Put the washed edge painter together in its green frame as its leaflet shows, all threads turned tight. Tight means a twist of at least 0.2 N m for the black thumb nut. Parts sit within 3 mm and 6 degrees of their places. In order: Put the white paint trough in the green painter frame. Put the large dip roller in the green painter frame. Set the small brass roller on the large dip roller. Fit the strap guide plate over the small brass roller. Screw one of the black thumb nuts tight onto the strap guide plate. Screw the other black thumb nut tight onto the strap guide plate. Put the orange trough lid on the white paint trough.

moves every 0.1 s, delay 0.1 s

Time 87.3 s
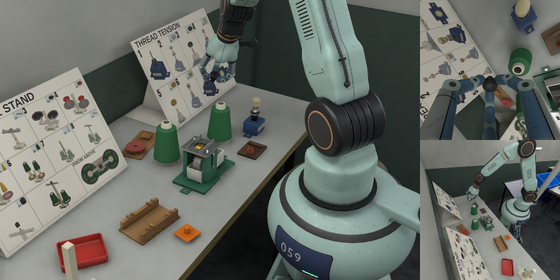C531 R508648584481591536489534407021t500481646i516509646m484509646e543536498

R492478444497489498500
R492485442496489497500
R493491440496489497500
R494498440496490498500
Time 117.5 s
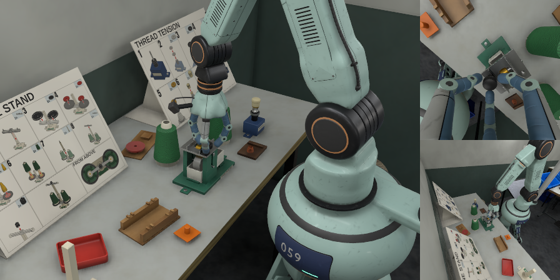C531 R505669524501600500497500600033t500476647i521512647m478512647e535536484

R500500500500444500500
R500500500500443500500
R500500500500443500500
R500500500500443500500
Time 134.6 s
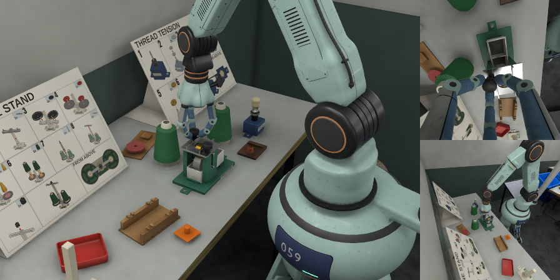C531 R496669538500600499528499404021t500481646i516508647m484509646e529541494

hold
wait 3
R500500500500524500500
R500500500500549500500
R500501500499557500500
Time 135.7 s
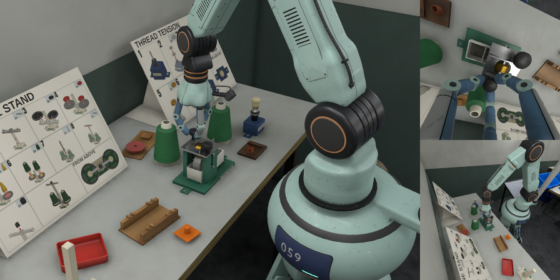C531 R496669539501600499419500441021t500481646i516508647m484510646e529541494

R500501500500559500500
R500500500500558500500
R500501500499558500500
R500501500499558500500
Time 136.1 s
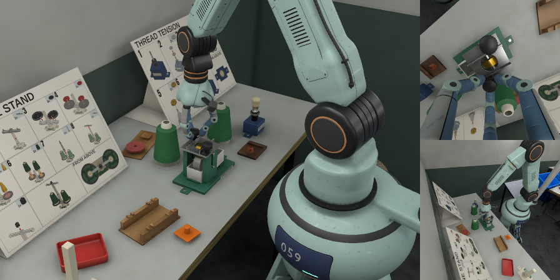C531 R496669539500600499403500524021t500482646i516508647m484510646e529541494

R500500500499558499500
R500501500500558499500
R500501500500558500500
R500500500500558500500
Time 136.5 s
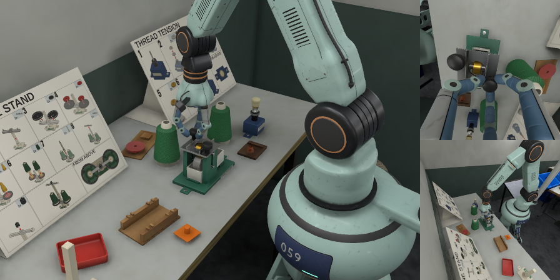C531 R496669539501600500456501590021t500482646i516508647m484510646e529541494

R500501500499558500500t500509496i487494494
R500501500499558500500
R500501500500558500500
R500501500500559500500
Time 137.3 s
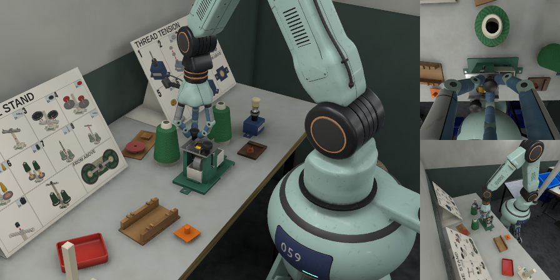C531 R496669539500600499596500527021t500482646i516509647m484510646e529541494

R500501499500558499500
R500501500500558500500m509492495
R500501500500555500500
R500501499499534500500
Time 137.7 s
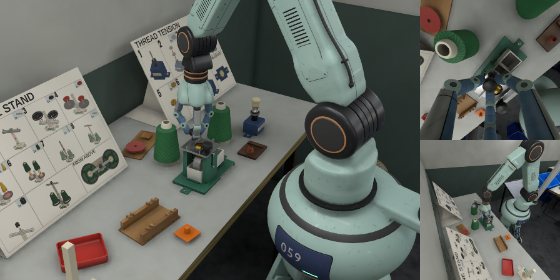C531 R496669539500600500583500445021t500481646i516509647m484509646e529541494

R500501499500512500500
R500501500500502500500
hold
Rt500507497i491495496m507495497
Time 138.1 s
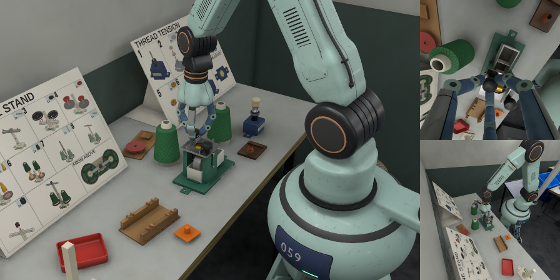C531 R496669539500600499577499436021t500481646i516509647m483509646e529541494

Rt500502499i497498499m503498499
R500501499500495500500t500499500i501500500m499500500
R500501500500475500500t500497500i503502500m497502500
R500501500501453500500t500496500i504502500m496503500
R500501500501443500500
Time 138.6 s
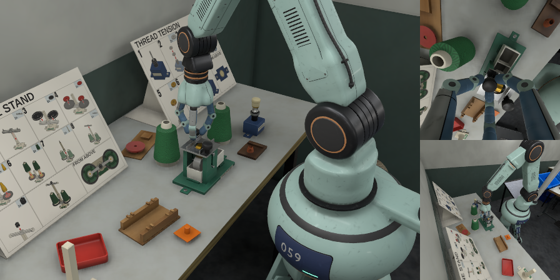C531 R496669539500600499590499457026t500479647i517510647m481510646e529541494

R500500500501441500500i503501500m499501500
R499500501500442500500i504502500
R499500500500441500500i502501500m499500500
R500500500500441500500i501501500
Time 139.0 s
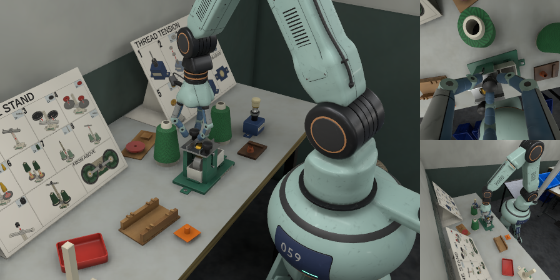C531 R496669539501600500591499542032t500476646i521512647m480512646e529541494

R501500500500441500500t500499500
R500500500500442500500
R500500500500442500500
R500500500500442500500
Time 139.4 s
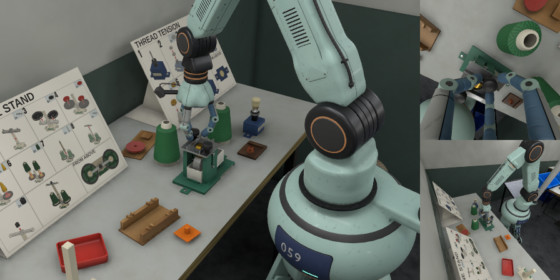C531 R496669539501600500524500597033t500475646i522512647m479512647e529541494

R500500500500442500500
R500500500500441500500
R500500500500441500500
R500500500500442501500
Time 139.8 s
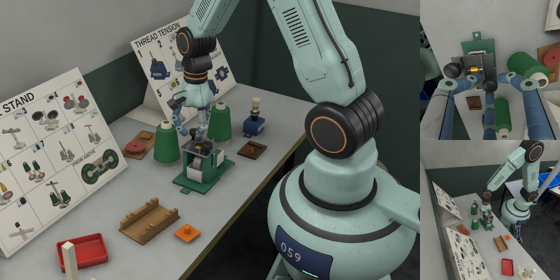C531 R496669539501600500441501581033t500475646i522512647m479512647e529541494

R500500500501442501500
R500500500501441500500
R500500500501442499500
R500500500500441500500
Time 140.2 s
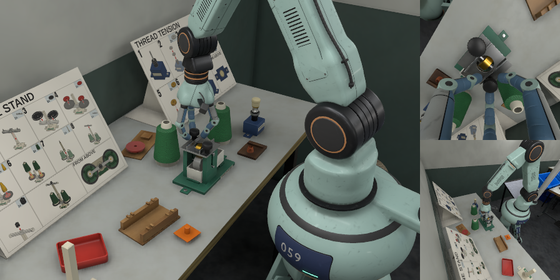C531 R496669539500600500400500506033t500475646i522512647m479512647e529541494

R500500500500441500500
R500500500501442500500
R500500500501441500500
R500500500500441500500
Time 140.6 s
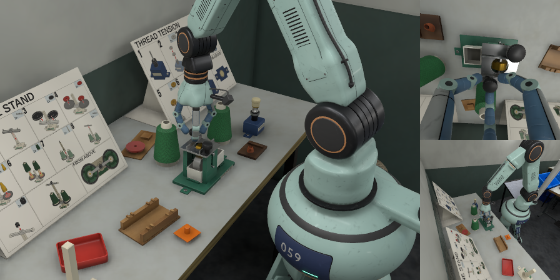C531 R496669539500600500432500427033t500475646i521512647m479512647e529541494

R500500500500441500500
R500500500501442500500
R500500499501446500500
R500500499500466500500
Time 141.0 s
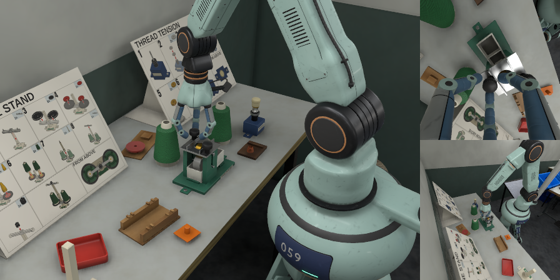C531 R496669539500600500512500401033t500475646i521512647m479512647e529541494

R500500500500487500500
hold
hold
Rt500505500i495497500m504498500
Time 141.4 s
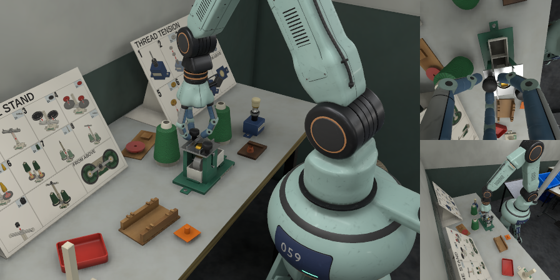C531 R496669538500600500533500405033t500475646i521512647m479512647e529541494

R500500500500501500500
Rt500505500i495497500m504498500
R500500500500505500500t500505500i495497500m505498500
R500500500500525500500t500499500i499500500
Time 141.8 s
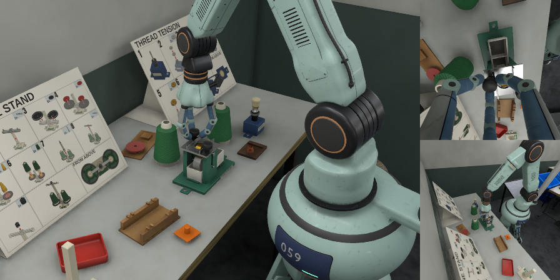C531 R496669538500600500529500404024t500480647i517510647m482510647e529541494

R500500500500546500500t500501500i498499499m501500500
R500500500499556500500t500505498i493497497m505497498
R500500500499559500500t500509496i489495494m508494495
R500500500500558500500t500511496i487493494m510491494
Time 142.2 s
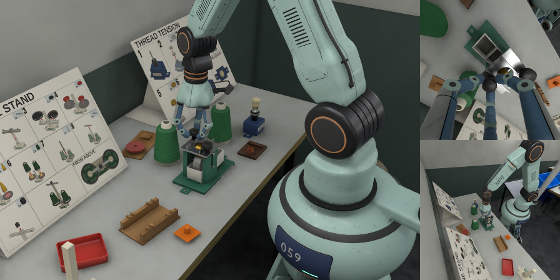C531 R496669538500600499454500411023t500480647i517509647m484511647e529541494

R500500500500558500500
R500500500499559500500t500509496i488494494
R500500500499559500500
R500500500500559500500
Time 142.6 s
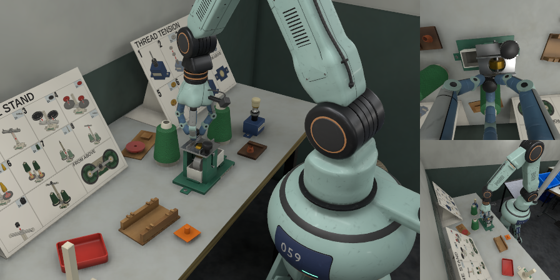C531 R496669538500600500402500479022t500481647i516509647m484510647e529541494

R500500500500559500500
R501500500499558500500
R501500500499558500500
R501500500499559500500m509490494
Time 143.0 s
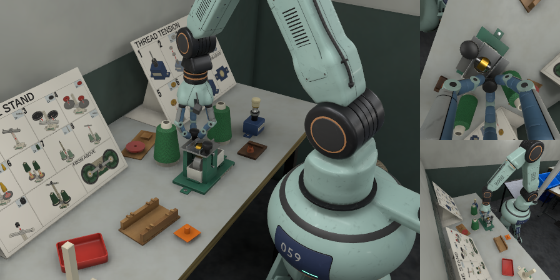C531 R496670538501600500421501562022t500481646i516509647m484510647e529541494

R501499500500558500500
R501499500500558500500
R501500499500559500500
R501500499499559500500
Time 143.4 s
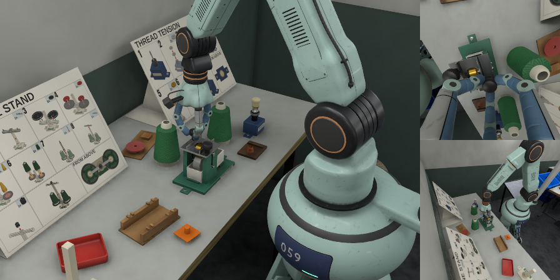C531 R496669539501600500497500600022t500481646i516509647m484510646e529541494

R501500499499558500500
R501500499500558500500
R500499499500559500500
R500499499500559500500
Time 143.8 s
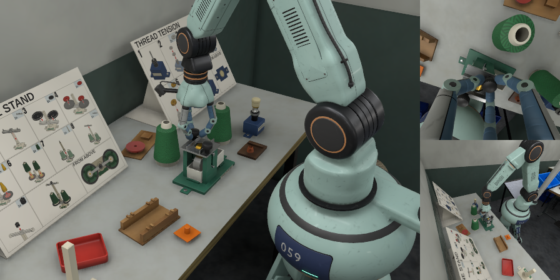C531 R496670539501600500575500566022t500481646i516509647m484510646e529541494

R500499499500558500500
R500499499500559500500
R500499499499559500500
R500499499499559500500i489493495m509490495
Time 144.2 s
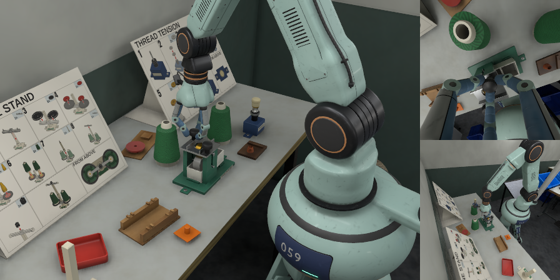C531 R496670539501600500599499484022t500481647i516509647m484510646e529541494

R500499499500555500500
R500499499500535500500i487497495m508488494
R499500499500512500500
hold
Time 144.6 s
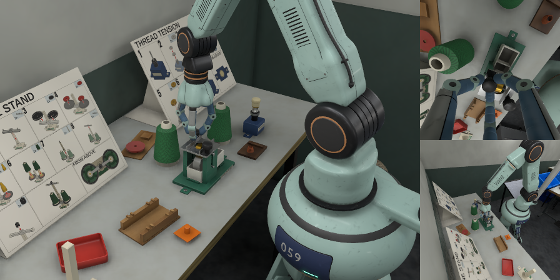C531 R496669539501600500577499436022t500480647i516507646m483509646e529541494

Ri488499495
R500500500500500500500
hold
hold
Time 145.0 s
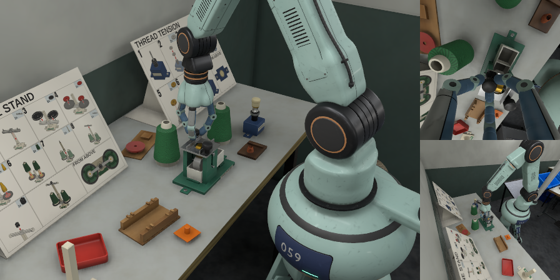C531 R496669539501600500577499436022t500480647i515508646m483509646e529541494

hold
R500500500
hold
hold
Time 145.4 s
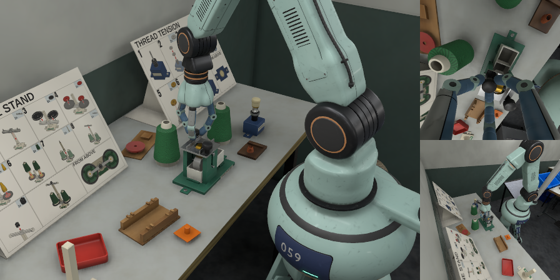C531 R496670539501600500577499436022t500480647i515508646m482509646e529541494

hold
Ri491497496m510491494
R499500499t500505498i496499498m505495497
R499500499500495500500t500499500i501500500m499500500
R499500499500475500500t500497500i502501500m498501500
R500500500500454500500t500495500i503502500m496502500
R500500500500444500500i503501500
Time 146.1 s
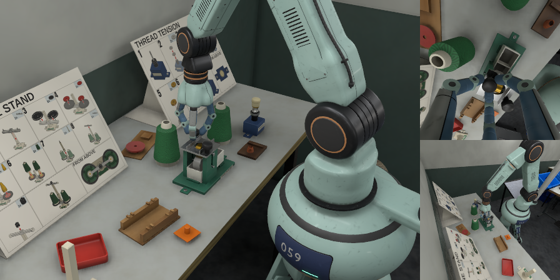C531 R496669538501600500591499458026t500478647i517510646m481509646e529541494

R500501500500442500500t500498500
R500500500500442500500i503501500m499501500
R501500500500441500500m500501500
R500500500500441501500i502501500
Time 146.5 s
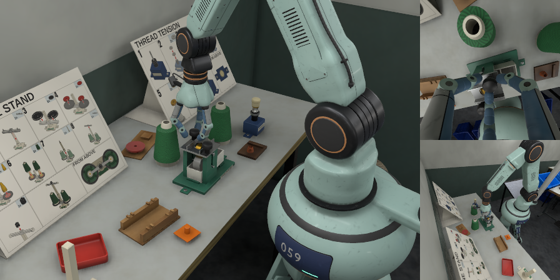C531 R496669539501600500590499543032t500475647i520511646m478511646e529541494

R500500500500442501500i501501500m501501500
R500500500500441500500
R500500500500441500500m500501500
R501500499500441500500
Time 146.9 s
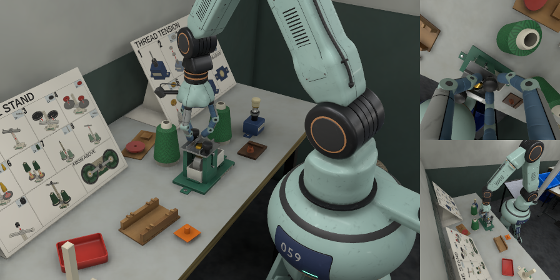C531 R496670539501600500525500597033t500475647i521512646m479512646e529541494

R501500500501441500500
R500500500501441500500
R499500500500442500500
R500500500500441500500
